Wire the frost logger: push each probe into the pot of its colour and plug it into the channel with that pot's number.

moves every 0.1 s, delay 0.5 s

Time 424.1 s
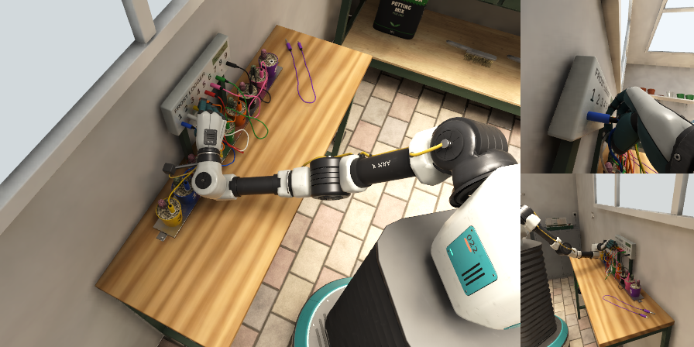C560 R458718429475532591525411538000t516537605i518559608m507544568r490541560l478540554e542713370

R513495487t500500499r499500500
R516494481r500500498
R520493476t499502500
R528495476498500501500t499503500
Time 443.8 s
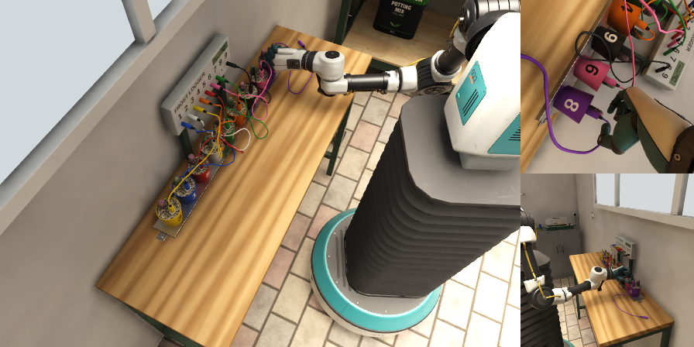C560 R511736505459522588409499458010t517529606i517565608m507543574r490541564l479538558e630726465

R514498506490517519500
R514499507490517519500i500500501
R514499507490517519500
R513500507490517519500
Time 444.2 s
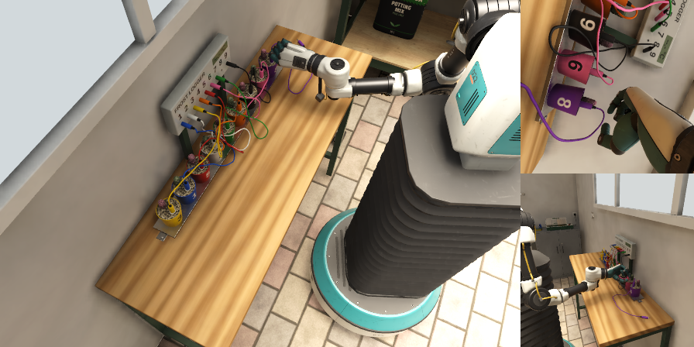C560 R518734506473526593406472481010t517529606i518565607m507543574r490540566l478539559e632726464

R512501508490517519500
R511501508490517518500
R511502509490518518500
R511502509490518519500
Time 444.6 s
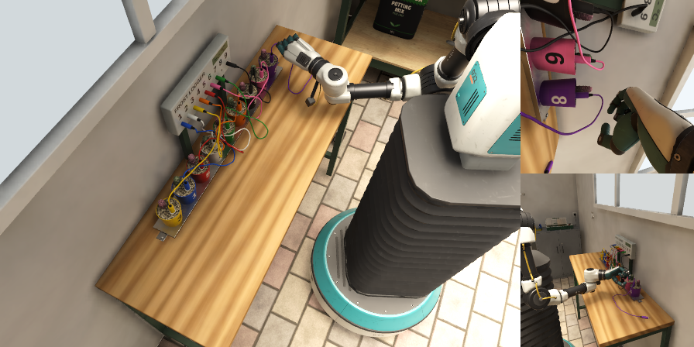C560 R524734509488535593416446509010t517529606i518565608m507543574r490540566l479539559e630728460

R510503510490517519500
R509504510490517519500
R509505511490517518500
R508505511490517518500
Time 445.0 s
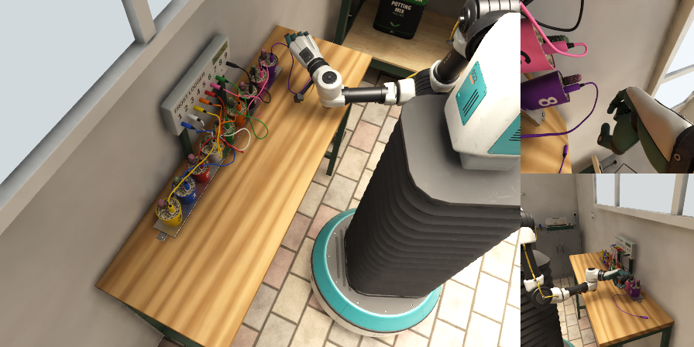C560 R530736513500547588440429537010t517529606i518565608m507543574r490540566l479539559e625729457

R508505512490517518500
R507507512490517518500
R506508513490518519500
R505508513490518519500
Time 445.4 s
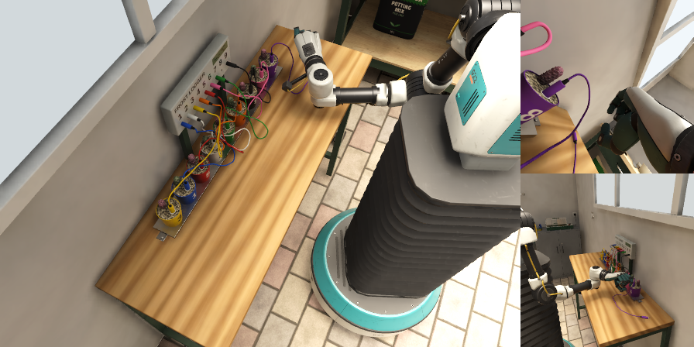C560 R534739518505560579472424559010t517529606i518565608m507543574r490540566l479539559e618729456

R505509513489517519500
R505510514489517518500
R505510514490517518500
R504511514490517518500
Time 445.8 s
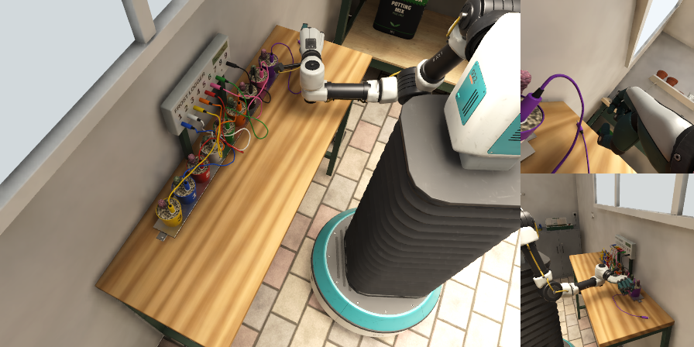C560 R537743523505573568509432573010t517529606i518565608m507543574r490540566l479539559e612727458

R504511515490517519500
R503512515490517519500
R503512514490516518500
R503511513491516517500
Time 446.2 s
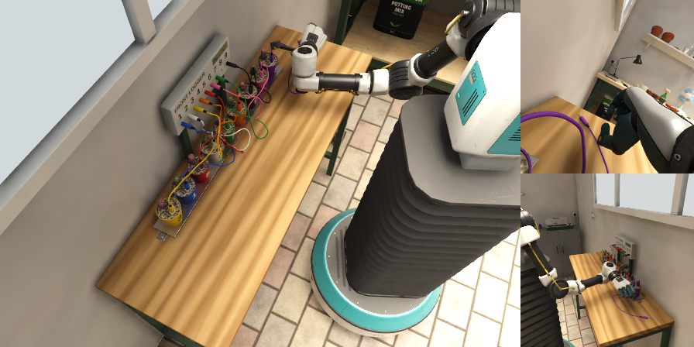C560 R539748529499583555544451575010t517529606i518565608m507543574r490540566l479539559e606725463

R503510512492514515500
R502508509493511512500
R501505506495508509500
R501502502497504505500
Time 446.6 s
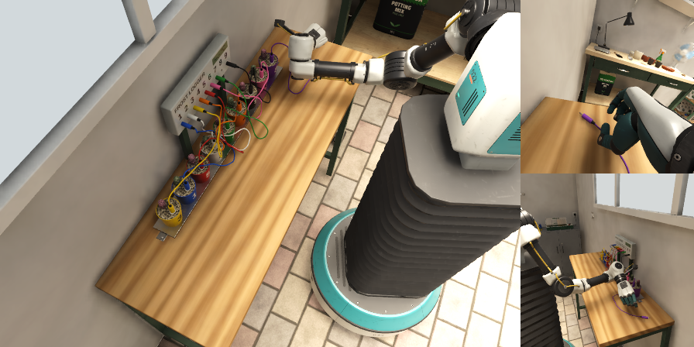C560 R540754535488589544572478566010t517529606i518565608m507543574r490540566l479539559e603721470

hold
hold
hold
hold
